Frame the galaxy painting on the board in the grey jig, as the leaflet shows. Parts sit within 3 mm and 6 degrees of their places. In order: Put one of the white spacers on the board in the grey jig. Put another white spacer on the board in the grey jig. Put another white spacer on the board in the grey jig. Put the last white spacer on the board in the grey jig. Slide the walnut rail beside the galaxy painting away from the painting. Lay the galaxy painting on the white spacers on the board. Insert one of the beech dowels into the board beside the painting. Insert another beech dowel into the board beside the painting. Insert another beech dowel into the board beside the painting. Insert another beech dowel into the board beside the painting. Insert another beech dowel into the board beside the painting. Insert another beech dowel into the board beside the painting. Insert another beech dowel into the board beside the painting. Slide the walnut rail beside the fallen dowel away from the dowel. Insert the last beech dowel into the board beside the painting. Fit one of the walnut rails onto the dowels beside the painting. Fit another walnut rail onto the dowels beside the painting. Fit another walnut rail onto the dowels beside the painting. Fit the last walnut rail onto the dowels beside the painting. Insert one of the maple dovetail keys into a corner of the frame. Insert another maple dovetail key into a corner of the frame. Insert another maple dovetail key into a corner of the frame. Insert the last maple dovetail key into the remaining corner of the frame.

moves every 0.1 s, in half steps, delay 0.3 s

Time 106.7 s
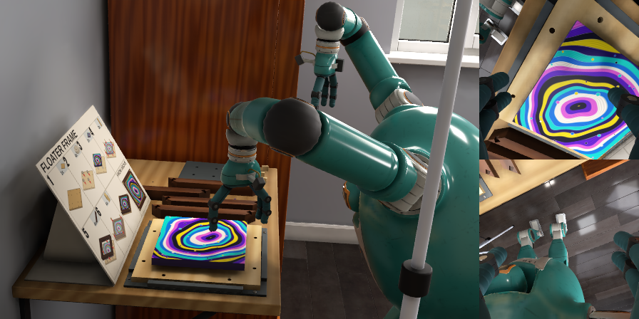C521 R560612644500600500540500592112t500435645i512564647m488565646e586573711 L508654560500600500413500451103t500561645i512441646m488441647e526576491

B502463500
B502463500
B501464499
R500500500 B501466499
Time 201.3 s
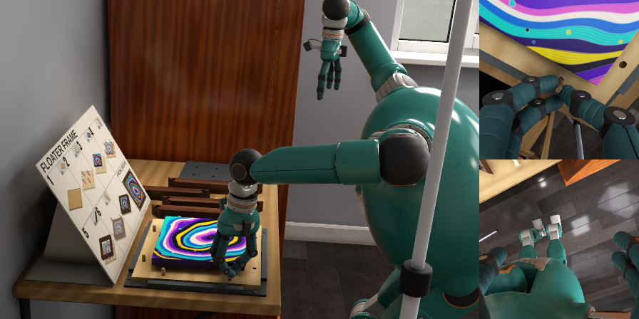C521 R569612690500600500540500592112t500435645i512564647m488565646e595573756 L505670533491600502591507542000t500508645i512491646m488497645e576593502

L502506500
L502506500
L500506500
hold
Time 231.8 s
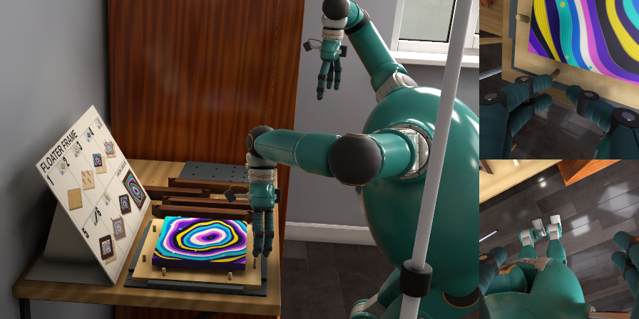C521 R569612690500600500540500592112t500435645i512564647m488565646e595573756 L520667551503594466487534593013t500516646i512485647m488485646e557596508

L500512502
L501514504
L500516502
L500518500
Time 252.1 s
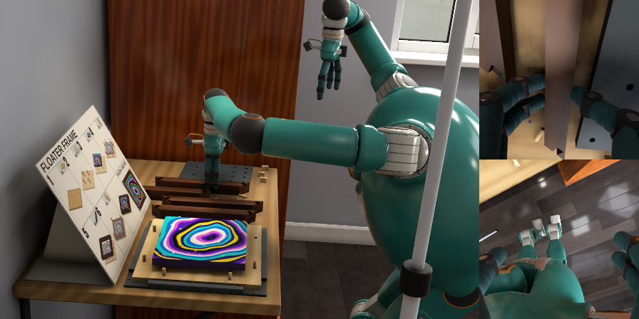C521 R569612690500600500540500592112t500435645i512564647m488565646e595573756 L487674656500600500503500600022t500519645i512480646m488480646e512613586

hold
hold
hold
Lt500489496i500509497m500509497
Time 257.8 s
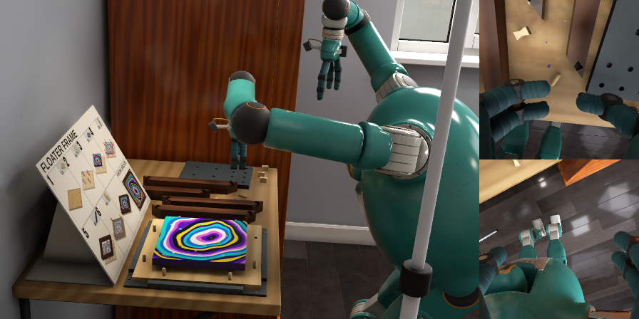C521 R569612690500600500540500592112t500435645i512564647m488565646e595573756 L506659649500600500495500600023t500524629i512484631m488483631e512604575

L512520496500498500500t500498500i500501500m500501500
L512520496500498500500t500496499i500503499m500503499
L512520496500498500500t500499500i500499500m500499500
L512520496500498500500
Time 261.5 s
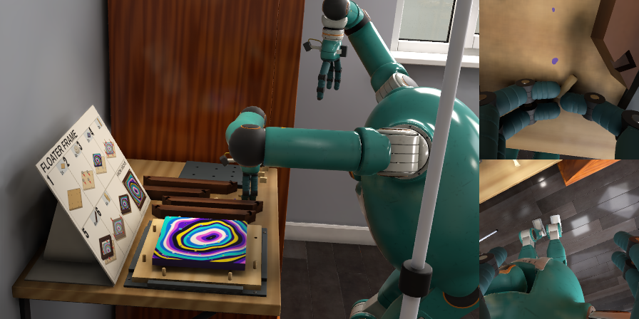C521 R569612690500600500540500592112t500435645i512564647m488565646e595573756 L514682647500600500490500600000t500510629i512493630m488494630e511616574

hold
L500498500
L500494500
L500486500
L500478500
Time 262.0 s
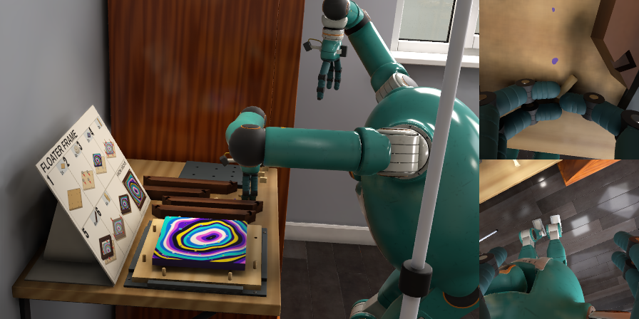C521 R569612690500600500540500592112t500435645i512564647m488565646e595573756 L514682647500600500490500600000t500509629i512493630m488496629e511616574

L500472500e502476498
L500468500
L500478500
hold
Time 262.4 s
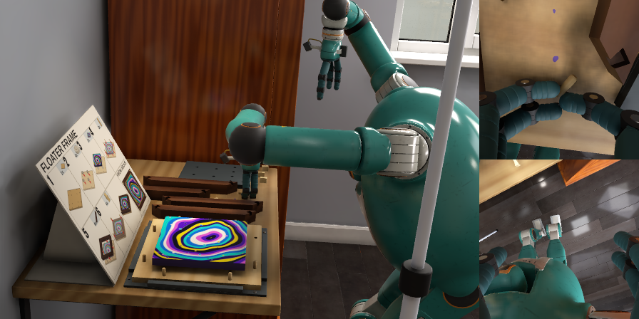C521 R569612690500600500540500592112t500435645i512564647m488565646e595573756 L514680647500600500490500600000t500509629i512492630m488496629e511614573

L500498500
hold
L500496500
L500476498498502498500
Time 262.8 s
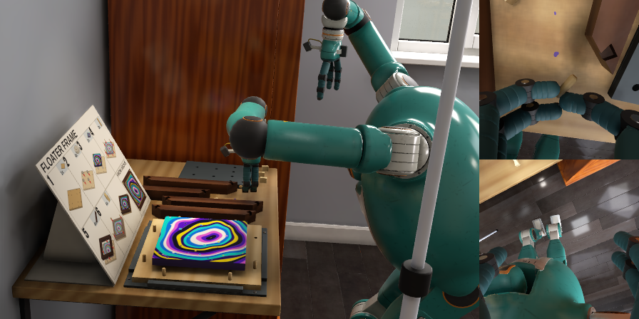C521 R569612690500600500540500592112t500435645i512564647m488565646e595572756 L514676647500600500490500600000t500509629i512492630m488496629e512611573

L500454488498504498500
L499442458497510494500
L502442421495516491500
L501458392492522489500
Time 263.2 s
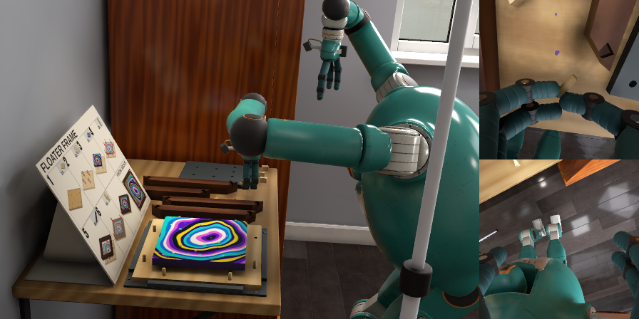C521 R569612690500600500540500592112t500435645i512564647m488565646e595572756 L514672647500600499491501600000t500509629i512492630m488496629e512610573

L503478376490526487500
L502492370486530486500
L502498372485532484500
L502500372483534484500e538492417
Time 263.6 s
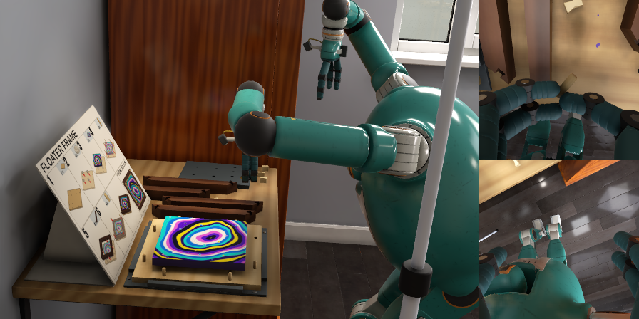C521 R569612690500600500540500592112t500435645i512564647m488565646e595572756 L515661629506600495505505600000t500509629i512492631m488496629e514604560

L504502372482536487500e541488425
L504500372480538487500e543492428
L504500372478538487500e545494436
L502500372478538489500e551488437
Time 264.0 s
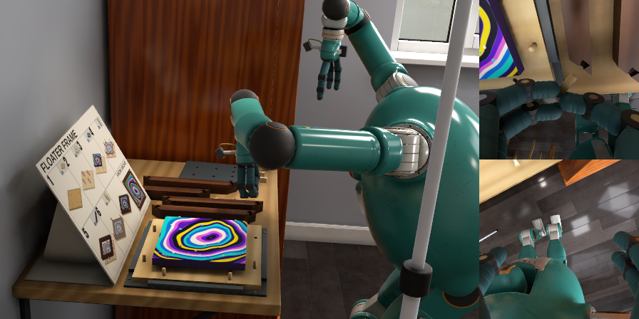C521 R569612690500600500540500592112t500435645i512564647m488565646e595572756 L516661600514597482529514595000t500509629i512492631m488496629e522603540

L504502372478538491500
L505502374479536493500
L505502374479534495500i500504498
L506502371479532497500
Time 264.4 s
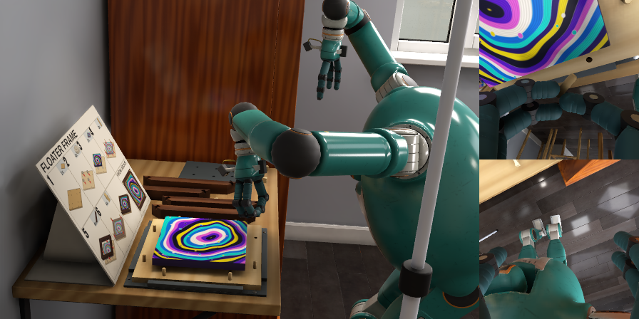C521 R569612690500600500540500592112t500435645i512564647m488565646e595573756 L517661572515592463556523580000t500509629i512492631m488496629e532601525

L507506373481530497500
L505518378484528499500
L503532390486524498500
L502542425490516500500
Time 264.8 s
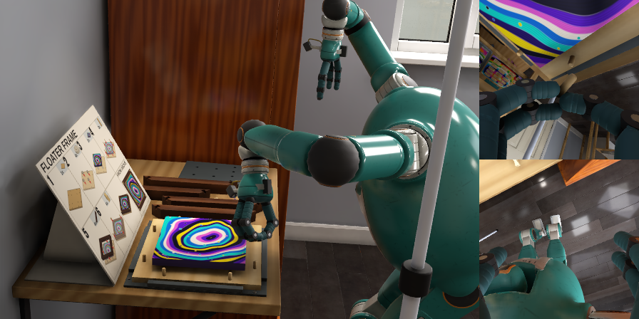C521 R569612690500600500540500592112t500435645i512564647m488565646e595573756 L519661544507585447574531560000t500509629i512492631m488496629e548599512

L502544463494508501500
L500530488498504500500
hold
hold
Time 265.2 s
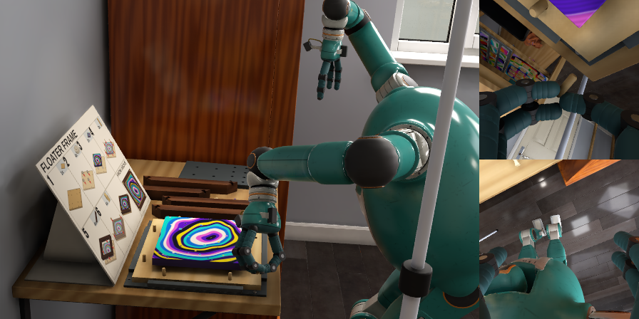C521 R569612690500600500540500592112t500435645i512564647m488565646e595573756 L520668523500580440582535545000t500509629i512492631m488496629e563595505

hold
L500514502
L500526502
L500528502
L500520502
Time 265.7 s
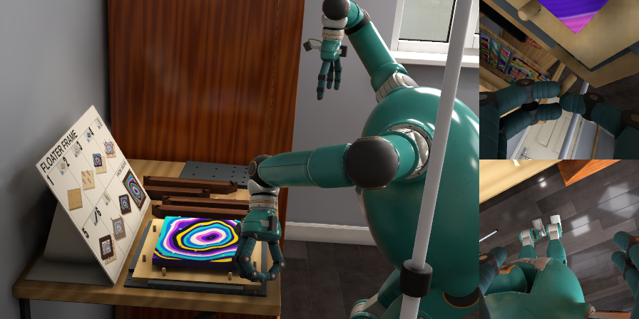C521 R569612690500600500540500592112t500435645i512564647m488565646e595573756 L519671523499579439583535544000t500509629i512492631m488496629e563596505

L501512506
L501504508
L501500506
L501498504
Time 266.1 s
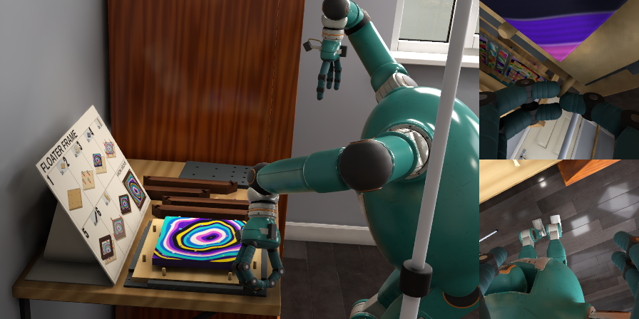C521 R569612690500600500540500592112t500435645i512564647m488565646e595573756 L520676523499579439583535544000t500509629i512492631m488496629e561597505

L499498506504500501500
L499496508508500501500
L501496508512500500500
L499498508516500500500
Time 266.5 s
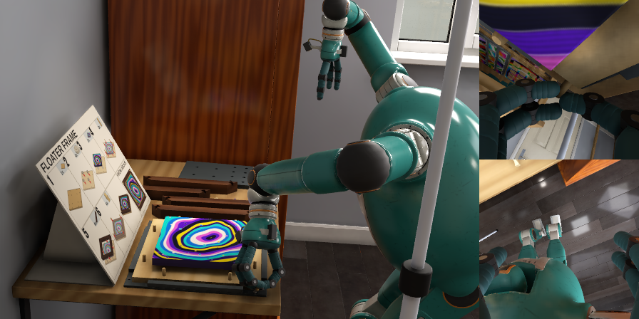C521 R569612690500600500540500592112t500435645i512564647m488565646e595573756 L520676524499579439583535544000t500509629i512492631m488496629e560598505

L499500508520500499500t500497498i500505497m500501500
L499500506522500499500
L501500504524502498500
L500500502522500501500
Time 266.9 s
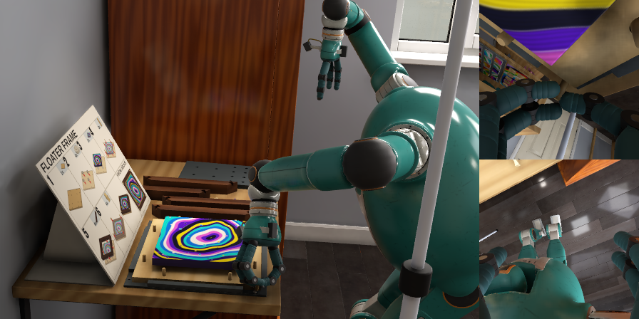C521 R569612690500600500540500592112t500435645i512564647m488565646e595573756 L520676526499584446582531547000t500509629i512492631m488496629e563596505

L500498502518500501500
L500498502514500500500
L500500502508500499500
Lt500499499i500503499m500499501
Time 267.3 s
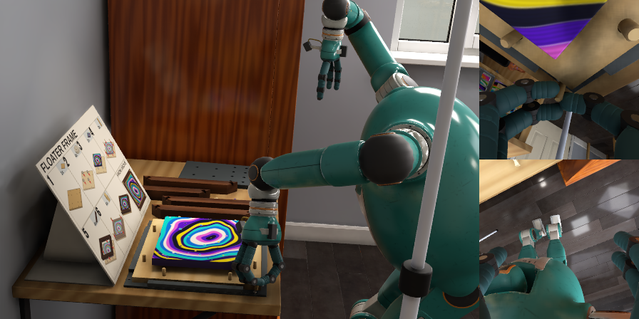C521 R569612690500600500540500592112t500435645i512564647m488565646e595573756 L520676527499591459583524551000t500509629i512492631m488497629e570593503

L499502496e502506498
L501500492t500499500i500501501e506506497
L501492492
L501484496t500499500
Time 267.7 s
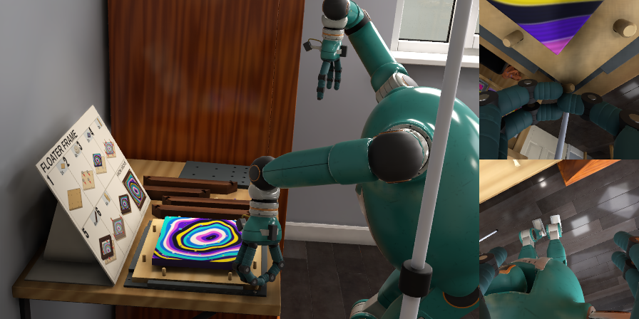C521 R569612690500600500540500592112t500435645i512564647m488565646e595573756 L520676528499594467583519553000t500507628i512495629m488496629e573592503

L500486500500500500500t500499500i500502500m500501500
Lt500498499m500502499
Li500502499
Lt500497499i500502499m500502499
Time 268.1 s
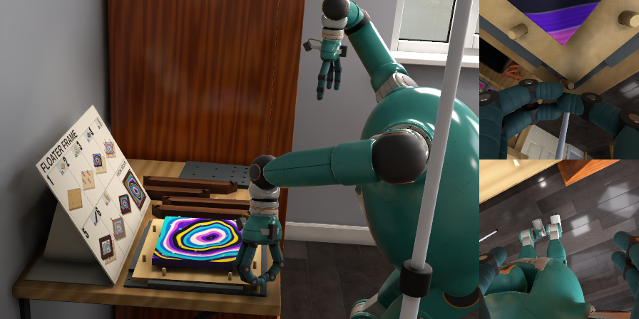C521 R569612690500600500540500592112t500435645i512564647m488565646e595573756 L520674526499594467583519553000t500507628i512495630m488496630e575592502

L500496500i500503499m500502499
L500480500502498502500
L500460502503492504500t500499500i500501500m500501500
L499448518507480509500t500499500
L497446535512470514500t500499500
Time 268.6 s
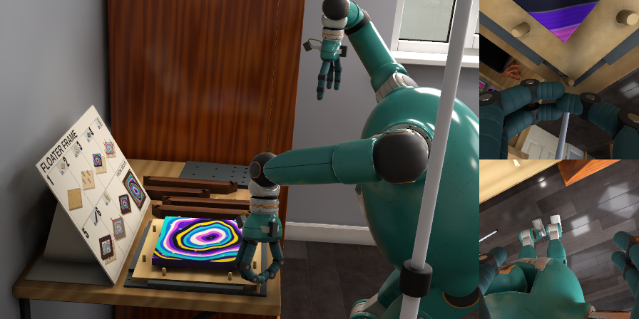C521 R569612690500600500540500592112t500435645i512564647m488565646e595573756 L520673526499594467583519553000t500506628i512497630m488497629e575592502

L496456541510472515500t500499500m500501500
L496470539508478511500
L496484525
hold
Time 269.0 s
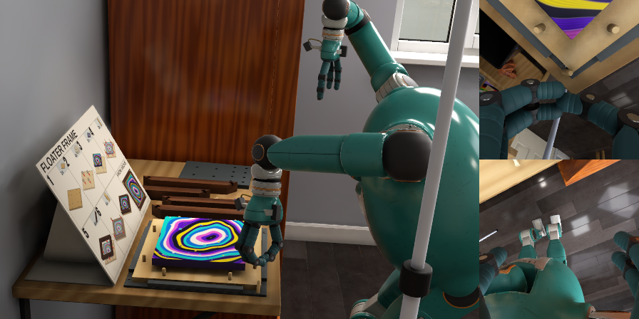C521 R569612690500600500540500592112t500435645i512564647m488565646e595573756 L519663530497596472574521564000t500506629i512497630m488496630e579590502

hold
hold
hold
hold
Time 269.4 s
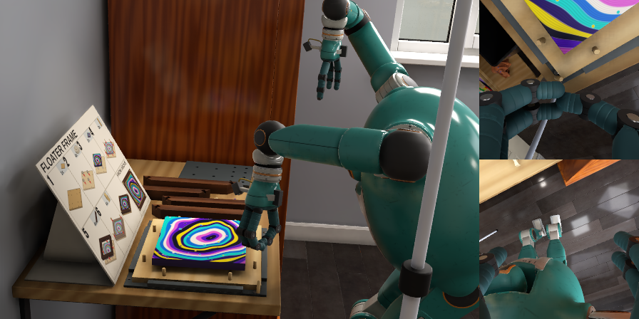C521 R569612690500600500540500592112t500435645i512564647m488565646e595573756 L518659536494597475566522572000t500506629i512497630m488496630e577591502

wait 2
Lt500499500
Lt500507506i500493506m500494506
Lt500525516i500471517m500471517
Lt500548519i500453519m500453519
Lt500559510i500444512m500442511
Lt500543502i500458502m500459502
Lt500524497i500475497m500477497
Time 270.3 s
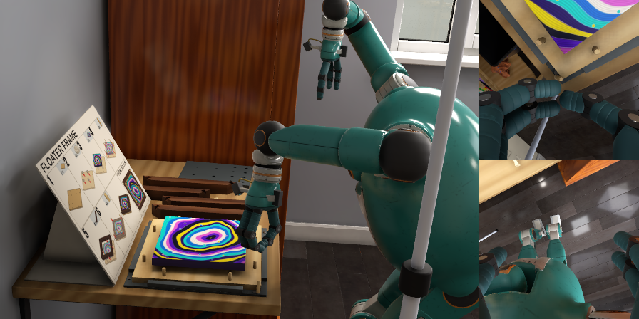C521 R569612690500600500540500592112t500435645i512564647m488565646e595573756 L519659536495597475566522572000t500509632i512494633m488494634e577591502

Lt500510497i500486496m500487496
Lt500505499m500492498
hold
Lt500502500
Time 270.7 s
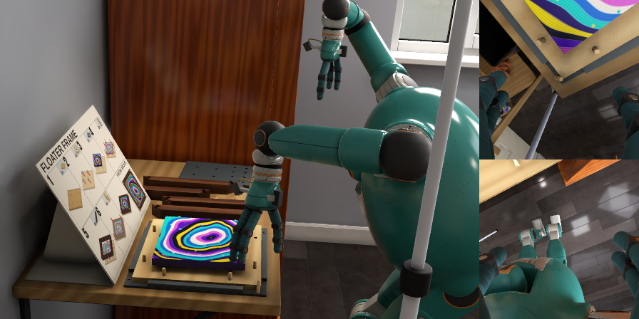C521 R569612690500600500540500592112t500435645i512564647m488565646e595573756 L519659536495597475566522572114t500568648i512436650m488436649e577591502

Lt500496500i500504500m500504500
L502502500498500500500t500488500i500512500m500512500
L502504500496500501500i500512500
L502506500494500501500t500491499i500511499m500510499
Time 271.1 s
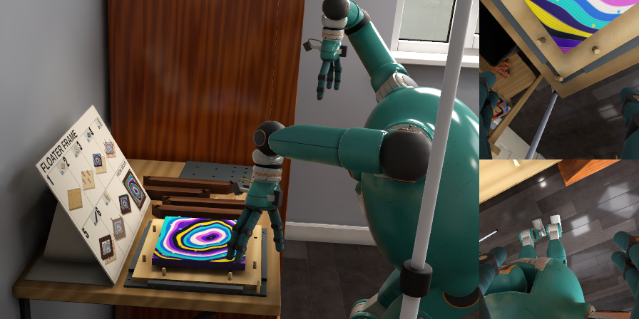C521 R569612690500600500540500592112t500435645i512564647m488565646e595573756 L519659536494597475566522572126t500575646i512427647m488426647e577591502

L500506500494498501500t500493499i500511499m500510499
L502506500494498499500t500494500i500511500m500511500
L502506500494500499500t500494500i500512500m500512500
L502506500494500501500t500494500i500513500m500513500
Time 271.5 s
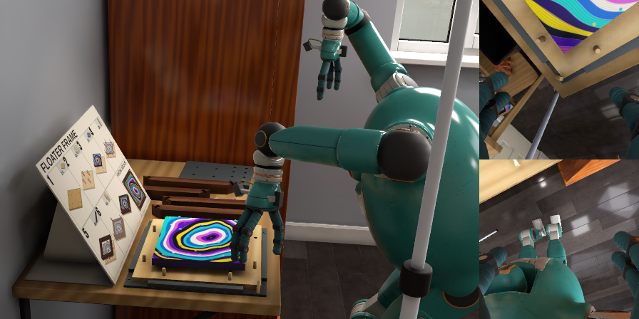C521 R569612690500600500540500592112t500435645i512564647m488565646e595573756 L519660536494596472566525571104t500562646i512441647m488440647e576591502

L502506500494500501500t500492500i500512500m500512500
L502504498494500501500t500492500i500512500m500512500
L502504498494500499500t500491500i500512500m500512500
L502506500494500499500t500491500i500512500m500512500
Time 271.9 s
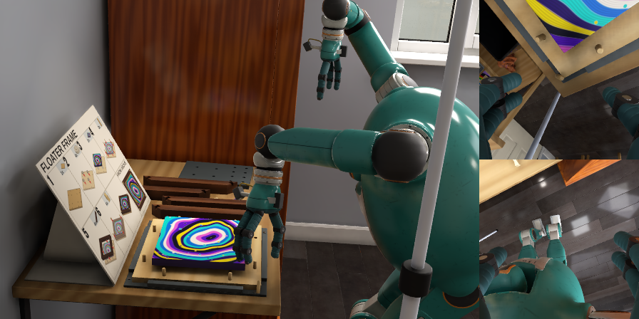C521 R569612690500600500540500592112t500435645i512564647m488565646e595573756 L519661535494594468565528570082t500555646i512455646m488454647e574591503

L500506500494500501500t500491500i500512500m500512500
L500506500494500501500t500491500i500512500m500512500
L502506500494500499500t500489500i500512500m500512500
L502506500494500499500t500488500i500510500m500511500
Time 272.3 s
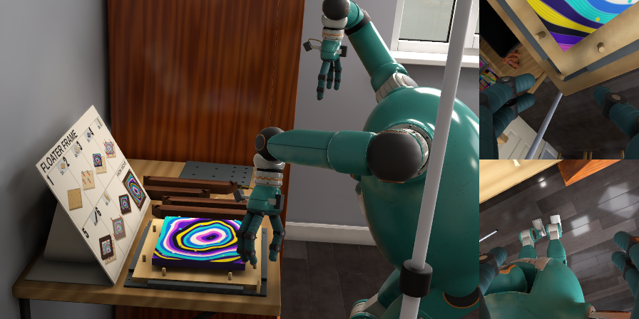C521 R569612690500600500540500592112t500435645i512564647m488565646e595573756 L520662535494593463565531569058t500544646i512469647m488468647e572592503

L502506500494500501500t500488500i500505500m500505500
L502506498494500501500t500487500i500504500m500505500
L502504498494500501500t500487500
L502504500494500501500t500497499i500504499m500504499
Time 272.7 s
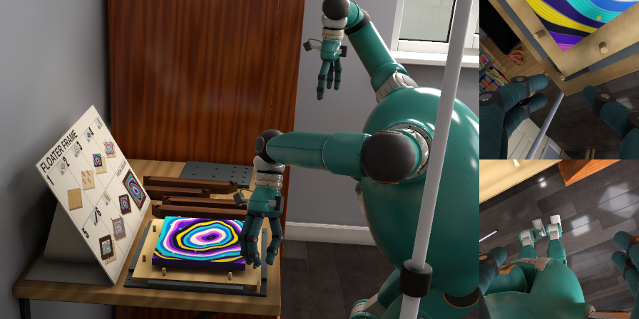C521 R569612690500600500540500592112t500435645i512564647m488565646e595573756 L520663535495591460565534568036t500534646i512481647m488480647e570592504

L502506500494500499500t500496500i500501500m500501500
L502506500494500499500t500497499i500501500m500502500
L502506498494500501500t500493498i500503499m500503499
L502506500494500501500t500499500i500501500m500501500
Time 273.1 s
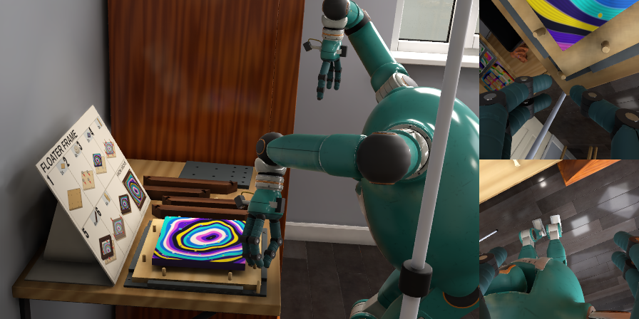C521 R569612690500600500540500592112t500435645i512564647m488565646e595573756 L520665534494589455565538566018t500521646i512485646m488485646e568593504

L502506500494500501500t500499500i500499500m500499500
L500506500494500499500
L502506498494500499500
L502506498494500501500
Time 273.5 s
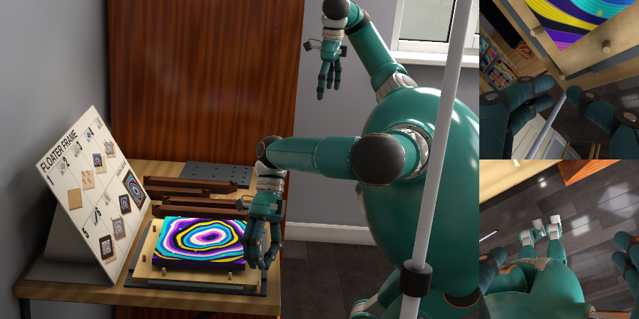C521 R569612690500600500540500592112t500435645i512564647m488565646e595573756 L521666534494587451565541564012t500516645i512487646m488487646e566594504

L502504500494500501500m500499500
L502504500494500499500
L502506500494500499500
L502506500494500501500
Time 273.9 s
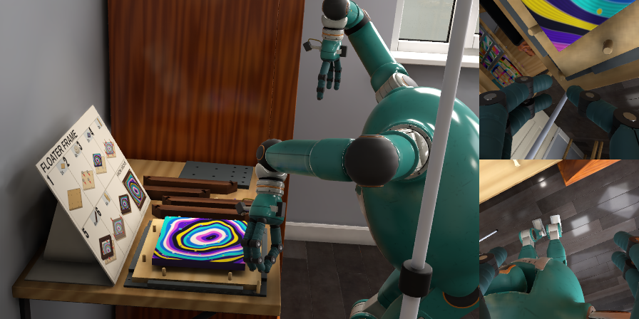C521 R569612690500600500540500592112t500435645i512564647m488565646e595573756 L521667534494585447565544562014t500517645i512485646m488485646e563595505

L502506500494500501500
L502506498494500501500
L502506500494500499500
L502506500494500499500
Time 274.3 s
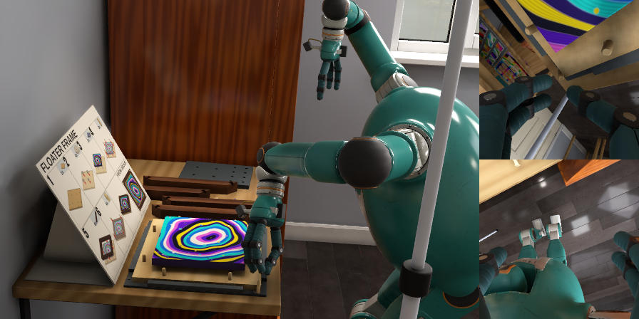C521 R569612690500600500540500592112t500435645i512564647m488565646e595573756 L521668534494582443565546560014t500516645i512485646m488484646e561596506

L500506500494500501500
L502506500494500501500
L502504500494500501500
L502504498494500501500
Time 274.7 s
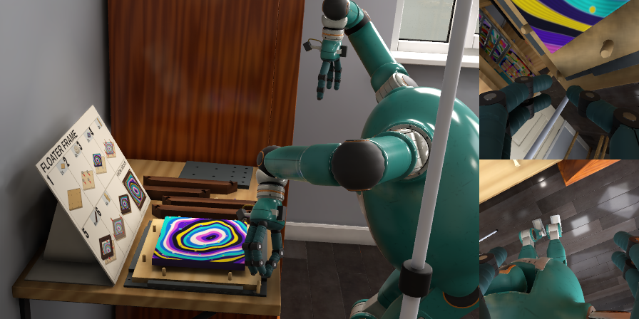C521 R569612690500600500540500592112t500435645i512564647m488565646e595573756 L522669533494579439565549558014t500516645i512485646m488484646e558598507

L502506498496500501500
L500504500498500498500
L500502500
L500500500
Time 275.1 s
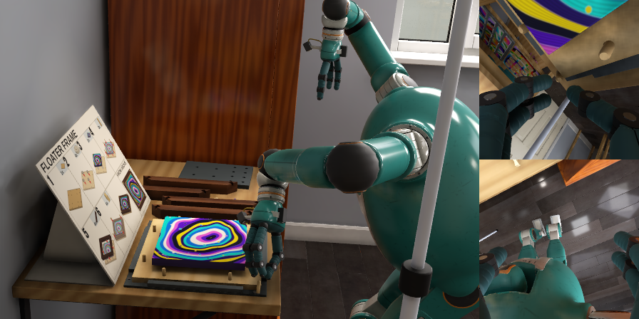C521 R569612690500600500540500592112t500435645i512564647m488565646e595573756 L522670533494577436565552556014t500516645i512485646m488484646e556599507

hold
L500500498
L499506494
L498514488
L498518484
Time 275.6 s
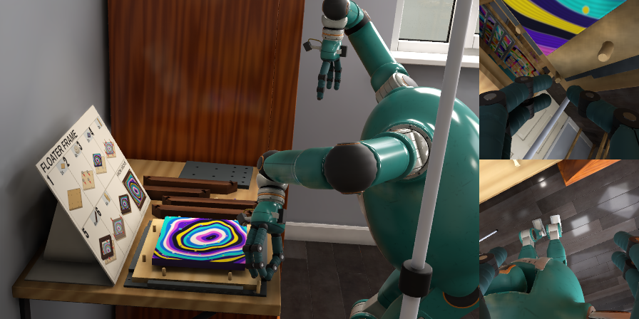C521 R569612690500600500540500592112t500435645i512564647m488565646e595573756 L522671533494576436565552555014t500516645i512485646m488484646e555600508

L500516486502498500500
L501510492
L499504496500500500500
hold
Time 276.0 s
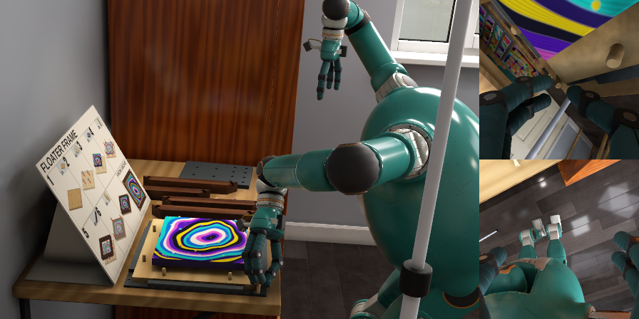C521 R569612690500600500540500592112t500435645i512564647m488565646e595573756 L522674530494576436565551555014t500516645i512485646m488484646e556600507

hold
L498498500t500497500i500504500m500504500
Lt500496500m500505500
Li500504500
Lt500496500i500505500m500505500
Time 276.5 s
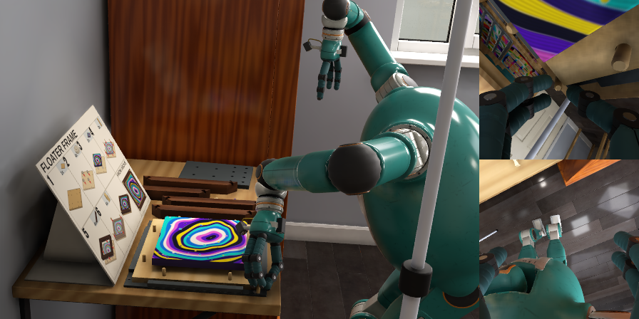C521 R569612690500600500540500592112t500435645i512564647m488565646e595573756 L522674530495577436565551556014t500516645i512485646m488484646e557600507

Lt500496500m500505500
Li500505500m500505500
Lt500496500i500505500m500505500
Lt500499499i500502499m500501499
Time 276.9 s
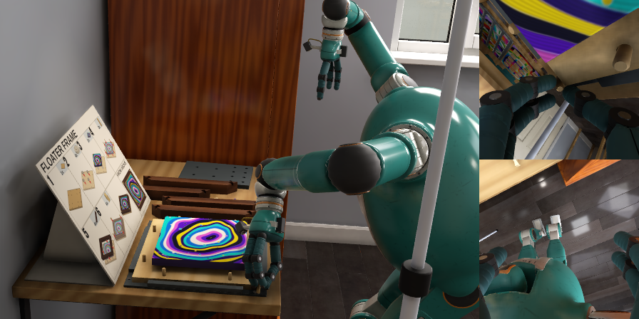C521 R569612690500600500540500592112t500435645i512564647m488565646e595573756 L522674530495577436565551556004t500512645i512490646m488490647e557600507

Lt500496498i500504498m500502498
Lt500494497i500505497m500503498
hold
Li500506497m500503499
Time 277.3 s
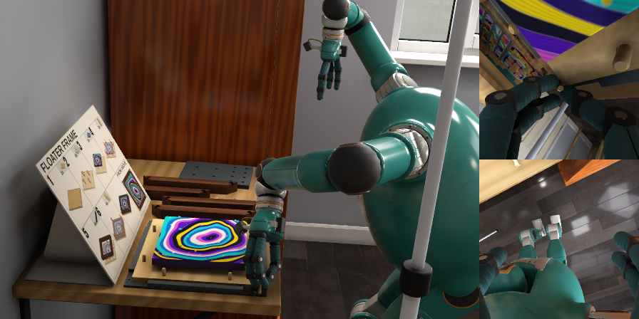C521 R569612690500600500540500592112t500435645i512564647m488565646e595573756 L522674530495577436565551556000t500510645i512491647m488494646e557600507

Lt500497499m500501500
Lt500499500i500504499m500499501
Lm500498501
Lt500499500
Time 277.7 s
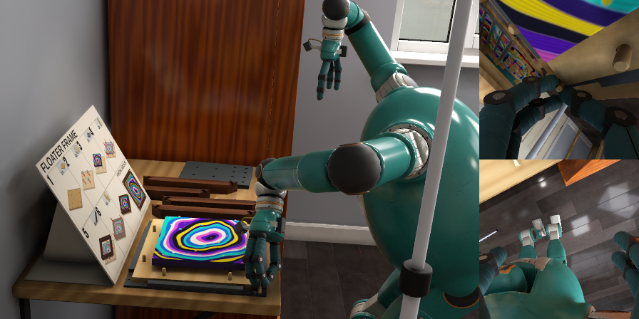C521 R569612690500600500540500592112t500435645i512564647m488565646e595573756 L522674530495577436565551556000t500508644i512491646m488497645e557600507

hold
hold
hold
hold
